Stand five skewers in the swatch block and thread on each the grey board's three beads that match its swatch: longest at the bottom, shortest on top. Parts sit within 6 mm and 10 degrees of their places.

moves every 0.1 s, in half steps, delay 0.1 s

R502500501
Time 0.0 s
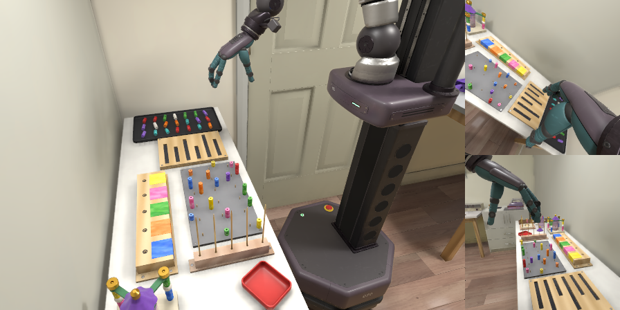C536 R497588468500600500405500470096t515488623i521606624m504606625r487607622l472604602e587479499

R501500498
R501500494496502500500
R498500483490504502500
R495500470485506503500
R494502456478508504500
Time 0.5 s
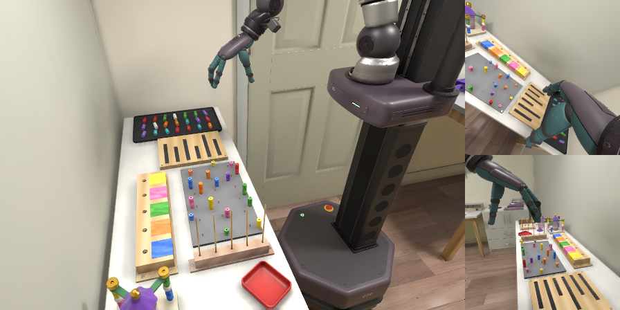C536 R497588467500600498404499471096t515488623i521606624m504606625r487607622l472604602e586479500

R492502446471512503500
R491502436467516503500
R489504431462520503500
R487504427458526502500
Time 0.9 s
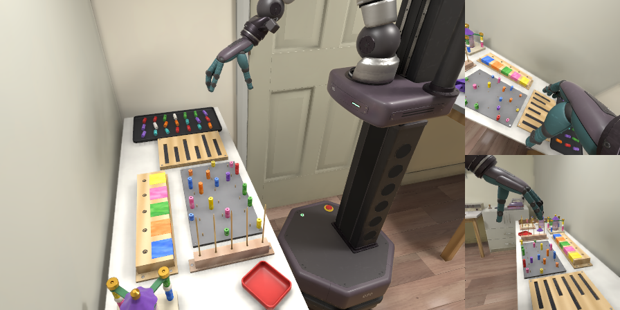C536 R495588457497598482403493478096t515488623i521606624m504606625r487607622l472604602e583481501

R487508430455532499500e454514501
R488512433454538496500e447518501
R491520441458544494500e442520498
R495530450461550493500
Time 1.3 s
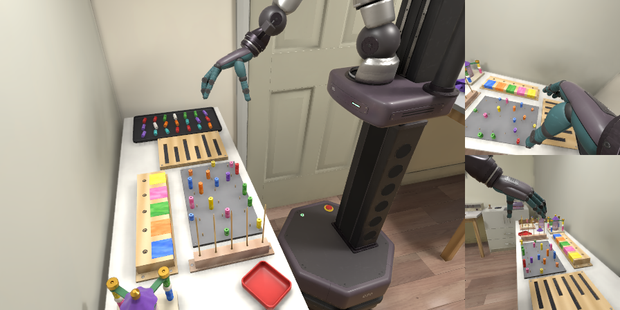C536 R492589443492590457400491499096t515488623i521606624m504606625r487607622l472604602e575483501

R501536455468550492500
R509532453479544498500
R518518446490534506500
R525500436499522515500
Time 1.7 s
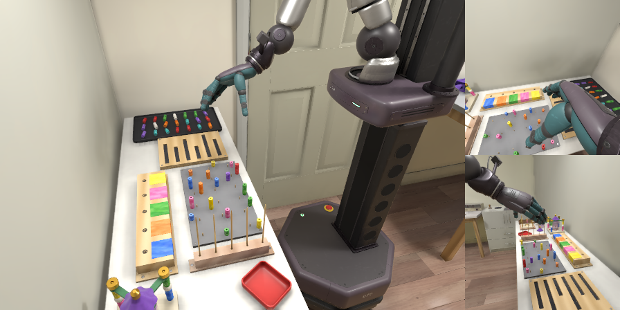C536 R491595433480580443404497529096t515488623i521606624m504606625r487607622l472604602e564486497

R530486430503512520500e480500431
R536476428503506524500e488496428
R539468428502508526500e493496424
R539466428498514524500e490500425
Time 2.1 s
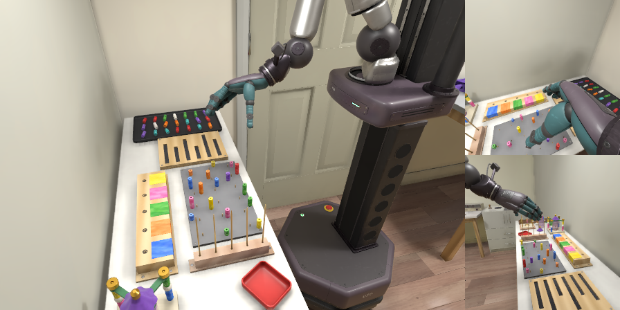C536 R495593421466577446409487539096t515488623i521606624m504606625r487607622l472604602e559486485

R539466426495522518500e486506424
R545472429492530511500
R557480435493534505500
R568490448496538498500
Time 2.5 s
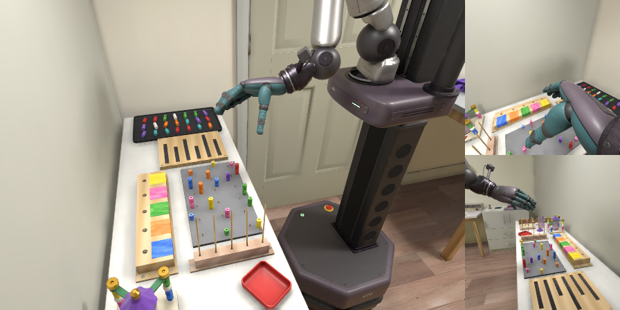C536 R502587408451571450417478551096t515488623i521606624m504606625r487607622l472604602e557487471

R576500459499538488500
R580512468501536480500
R581520475502534474500
R581524480503532470500e481524458
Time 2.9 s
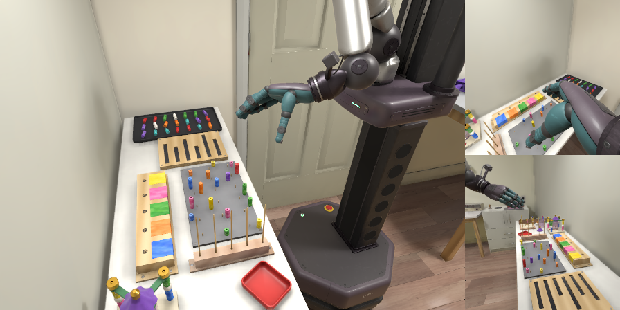C536 R514587400444573461430482569096t515488623i521606624m504606625r487607622l472604602e555490459

R579526483504530468500e480526465
R580524486504526466500e480524469
R576520489506522467500e485522474
R571514490507518470500
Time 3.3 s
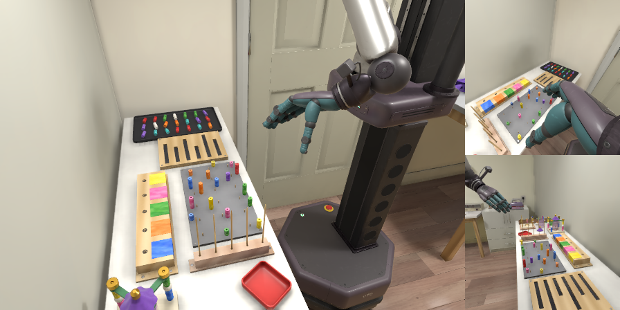C536 R529592396452584473442492581096t515488623i521606624m504606625r487607622l472604602e552494451

R566512492507514474500
R556508493505510478500
R545504497505508482500
R532502499503506486500
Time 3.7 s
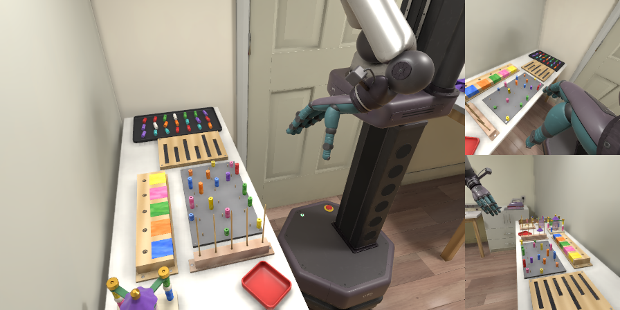C536 R541595395465592481449498586096t515488623i521606624m504606625r487607622l472604602e550497447

R520500501
hold
hold
hold
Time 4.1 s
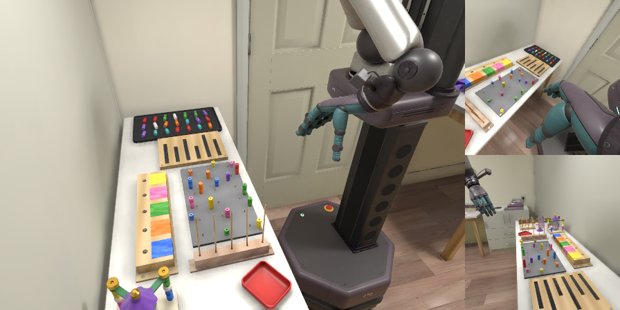C536 R546595394470594483451500587096t515488623i521606624m504606625r487607622l472604602e550498446

hold
hold
hold
R502498505
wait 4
B506502500
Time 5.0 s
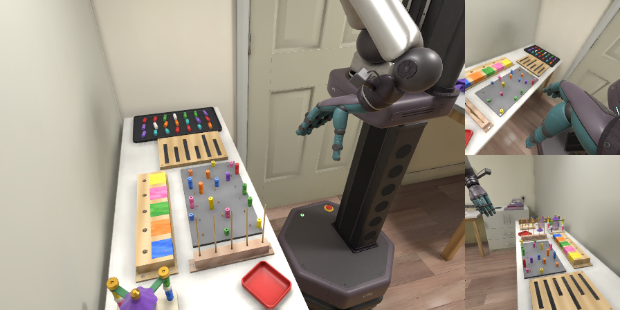C536 R546595395470594483451500587096t515488623i521606624m504606625r487607622l472604602e550498447

B519505500
B534510500
B544513500
B547514499
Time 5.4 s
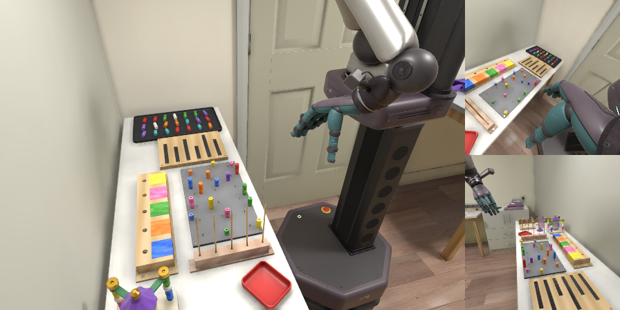C536 R540595391470594483451500587096t515488623i521606624m504606625r487607622l472604602e543498442

B543513499
B533509500
B517505500
hold
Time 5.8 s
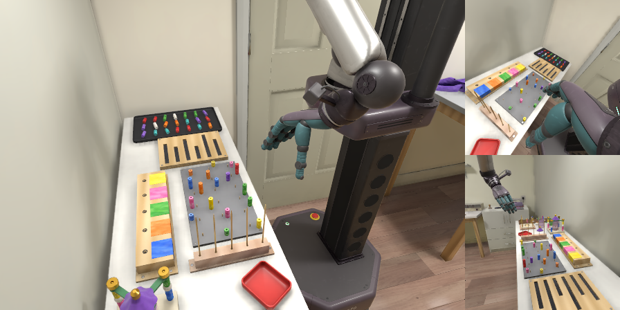C536 R522596379470594484452500587096t515488623i521606624m504606625r487607622l472604602e527498432

hold
hold
hold
hold
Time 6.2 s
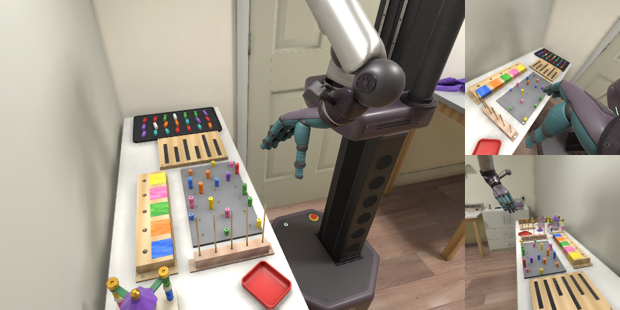C536 R523595380470594483451500587096t515488623i521606624m504606625r487607622l472604602e527498431

hold
hold
hold
Rm500498500
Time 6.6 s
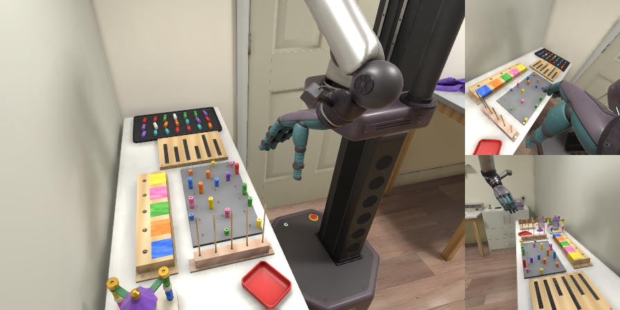C536 R522595379470594483452500587096t515488623i521606624m504606625r487607622l472604602e526498431

Ri498500500m500481499r500489501l500498501
Ri496500500m500456485r500458494l502476507
Ri495500500m502446462r502437467l506446496
Rm502461457r503451448l507440468
Ri498500500m502484470r502479458l505463455
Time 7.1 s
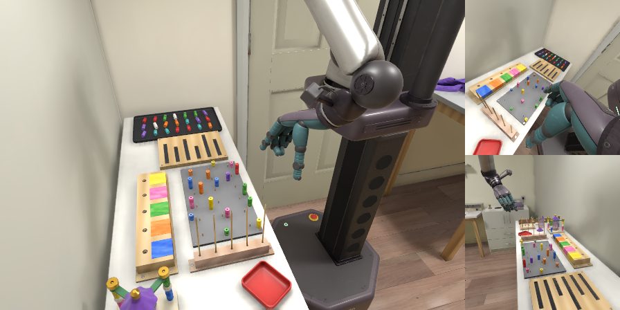C536 R522595379470594483452500587080t515488623i517606624m504560608r488560612l474575609e526498431

Rl501490466
Rm500499494
Rt500501500i500499500m500500496r500501495l500501494
R500506500t500512501i500489501m500500497
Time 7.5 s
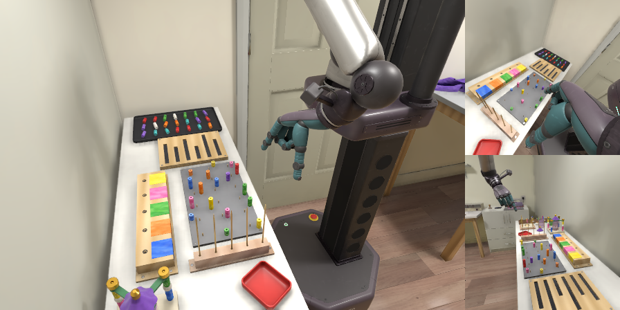C536 R522595379470594483452500587072t515488623i515605624m506544577r490540570l478538563e526498431

R500518496t500515501i500487501
R498536490t500514501i500485501r500500499
R495554484t500513500i500486500
R494574477t500513500i500487500
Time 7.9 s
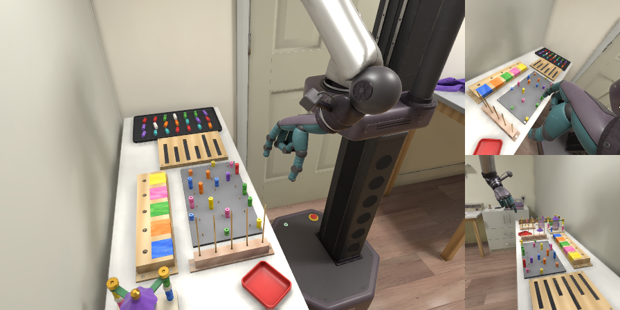C536 R522598378470594483452500588050t515502624i515591625m506544574r490540566l478539560e525500429

R493592471t500513500i500488500
R493604467t500511500i500488500
R491608466t500509500i500488500
R492598468t500509500i500488500
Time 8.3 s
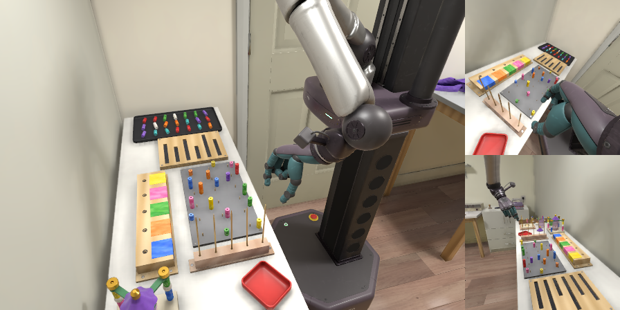C536 R520614373470594484452500588027t515518625i515574625m506544574r490540566l478539560e521511418

R493584474t500509500i500489500
R495562479t500511500i500495500
R496544486t500502500
R498530495t500504498i501493498m500500499r500500499l501501499
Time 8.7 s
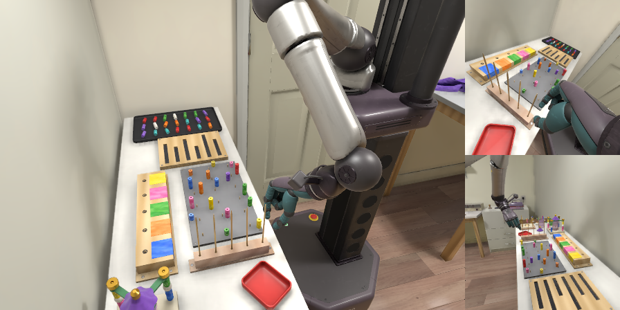C536 R519630367470594484452500588009t515529625i516561626m506544574r490540566l478539560e519523409

R499520502t500503500i500498500m500499500r500499500l501500500
R499514506t500504499i500497499m500500499r500500499
R499508506t500507498i500496498m500500498r500500498l500500498
R500506504t500499500i500502500m500500501r500500501l500501500
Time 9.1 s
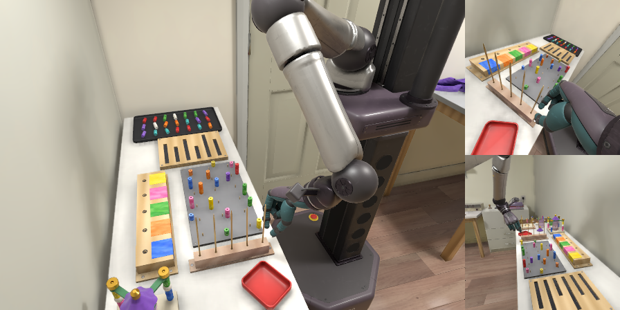C536 R518635366470594483452500587003t515533624i516558625m506543574r490540566l479539560e519527407

Rt500501500i500499500m500500501r500500501
R501500503t500504499i500496499m500500498r500501498l500500499
Rt501509498i501491498r500500497l500500497
Rm500500497r500500497
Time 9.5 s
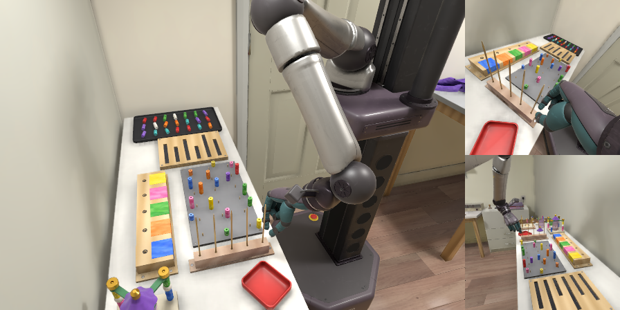C536 R518636367470594483452500587000t515536623i516555624m506544573r490540565l479540559e518527406

Rt500495502i499507502m500500499r500500499l501500500
R496498500t499494502m500500502r500500502l500500502
R489500494
R484502492m500500502r500500502l500500502
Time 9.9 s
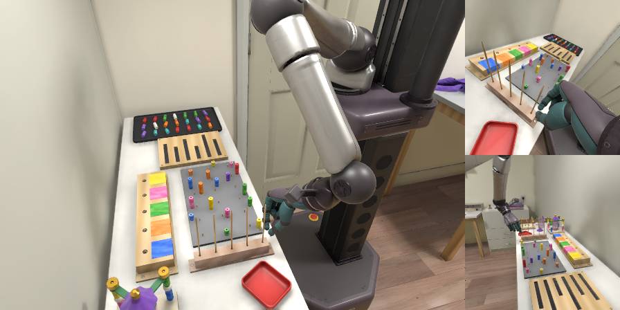C536 R518636367470594483451500587000t515536624i516557625m506544571r490540563l479540557e518527407

R484504492m500500502r500500502
R488504496r500500501
R494502499
hold
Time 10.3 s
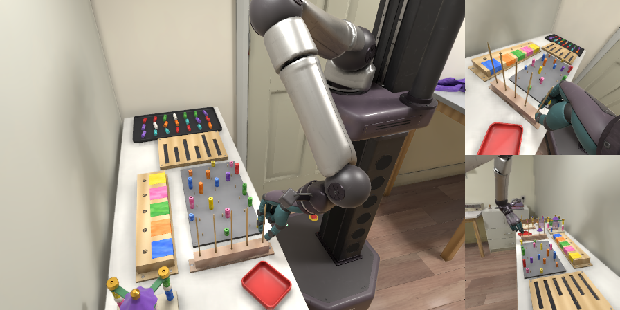C536 R515637365470594483452500587002t515534624i516559625m506544574r490540566l479539559e518528406

hold
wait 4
Rt500505500i500496500
hold
Rt500505500i500496500
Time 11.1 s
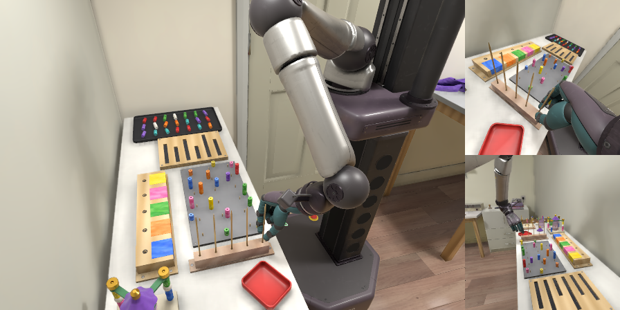C536 R515637365470594483452500587000t515536624i516557625m506544574r490540566l479540559e518528406

Rt500505500i500496500
Rt500505500i500496500
Rt501503499i501497499m500500499
R501500503t501503498i501496498m500500497r500500498l500500498
